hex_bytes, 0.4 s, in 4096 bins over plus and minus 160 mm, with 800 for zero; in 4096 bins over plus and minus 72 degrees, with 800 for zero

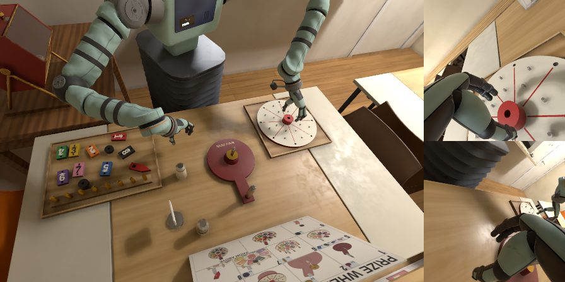R -74 609 416, 1 100 -2, 68 1 73, 55, tips 13 5 104, 18 74 105, 3 73 105. L 383 635 573, 0 100 0, -67 0 74, 57, tips 13 -5 105, 18 -74 106, 3 -75 105. Base. Camera 706, 5 83 55, 100 -7 0

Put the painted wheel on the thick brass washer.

C6A5488ED7F980C5D44E58008008008008008008008008008008008008008008004A0800800800800800800800800800800800800
